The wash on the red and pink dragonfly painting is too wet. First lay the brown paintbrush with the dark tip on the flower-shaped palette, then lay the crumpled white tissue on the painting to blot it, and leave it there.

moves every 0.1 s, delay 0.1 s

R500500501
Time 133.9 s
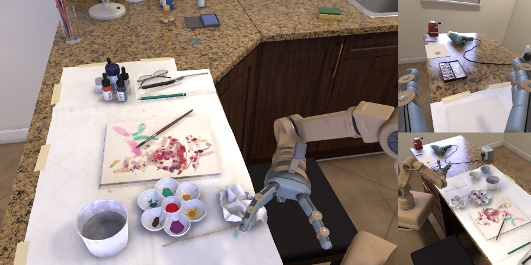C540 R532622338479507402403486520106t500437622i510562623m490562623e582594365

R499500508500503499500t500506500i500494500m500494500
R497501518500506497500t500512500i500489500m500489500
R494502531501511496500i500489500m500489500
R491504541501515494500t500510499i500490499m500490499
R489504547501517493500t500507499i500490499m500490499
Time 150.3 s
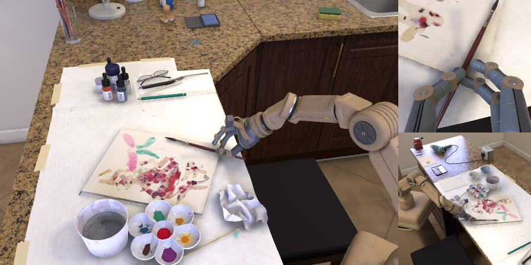C540 R512666434430569517489466593000t500493622i510514623m490500619e580607384

R501499501500501500500t500499500i500501500m500501500
R502500500500503500500t500498500i500502500m500502500
R503500499501504499500t500497500i500503500m500503500
R504500498501504499500t500496500i500504500m500504500
R504500497501505500500t500491500i500506500m500510502
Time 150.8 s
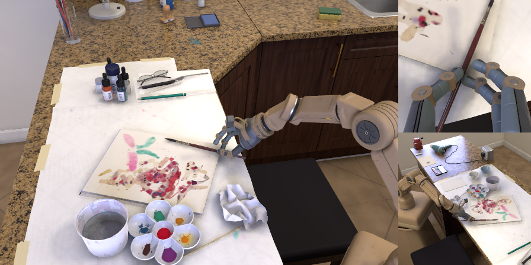C540 R514665433432570522495465594006t500490622i510517623m490503619e580605382

R504502496501505500500i500504500m500511503
R505504496501503500500i500501500m500511503
R506506497500502500500t500497500i500498500m500508502
R504504499i500497500
Rm500503501
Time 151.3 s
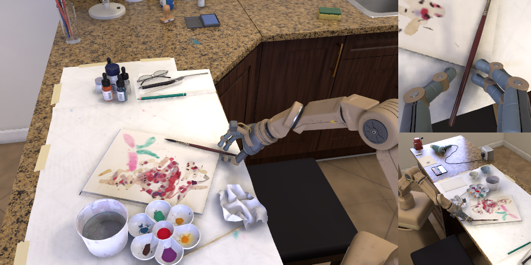C540 R516667432433569526499464593020t500482622i510518623m490516623e581602379

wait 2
Rt500505500i500495500m500496500
hold
Rt500505500i500494500m500495500
R501501501t500505500i500494500m500495500
Rt500505500i500494500m500495500
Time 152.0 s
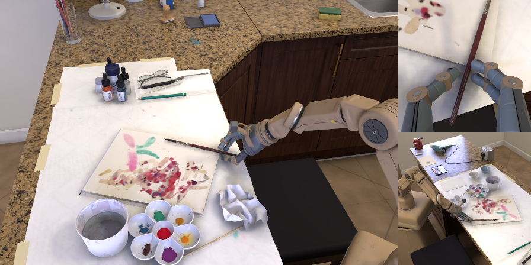C540 R516667432433569526499464593011t500487622i510513623m490513623e581602379

Rt500505500i500494500m500495500
Rt500505500i500494500m500495500
Rt500506500i500496500m500495500
Rt500502499i500498499m500499500
Rt500509495i500492496m500493497
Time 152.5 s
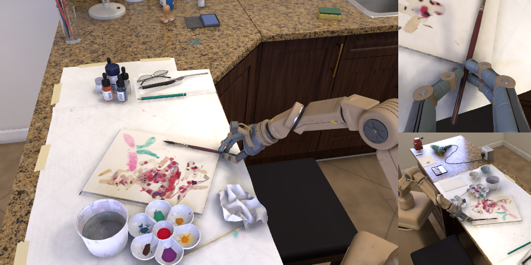C540 R516667432433569526499464593001t500492623i510508624m490508624e581602379

Rt500516490i500485492m500487493
Rt500521487i500482490m500482490
hold
Ri500482490m500482490
Ri500487493m500483491
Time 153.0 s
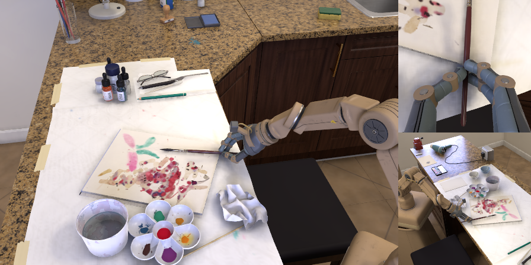C540 R516667432433569526499464593000t500499619i510500620m490507623e581602379

Rt500515491
hold
hold
hold
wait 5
R500501502
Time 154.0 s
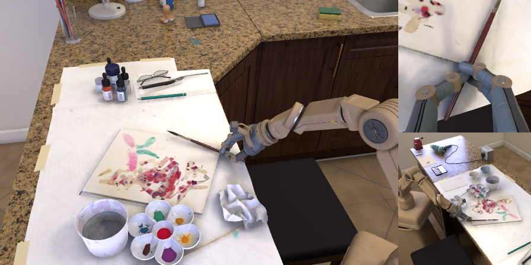C540 R516667432433569526499464593000t500499619i510500620m490507623e581602379

hold
hold
Rt500512493i500492496m500488494
Rt500504498i500497499m500496498
Rt500499500i500501500m500501500
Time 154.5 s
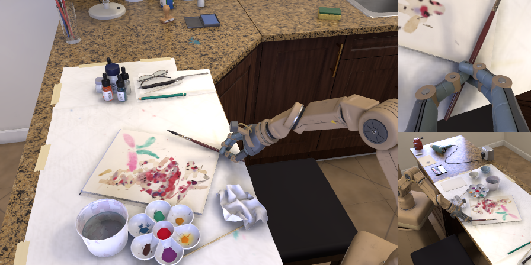C540 R516667432433569526499464593000t500499619i510501621m490507623e581602379

Rt500498500m500501500
Rt500498500i500501499m500501500
Rt500498500i500501499m500502500
Rt500493501i500506500m500505500
Rt500487502i500510501m500509499
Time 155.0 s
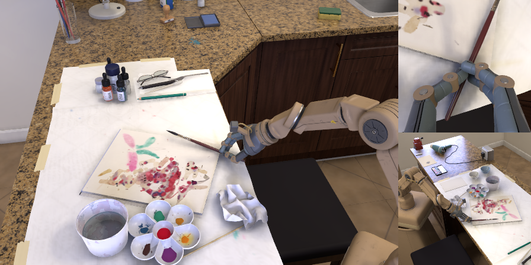C540 R516667432433569526499464593000t500496619i510503621m490510623e581602379

Rt500484503i500511502m500507500
Rt500491502m500503500
Ri500505501
Ri500503501
hold
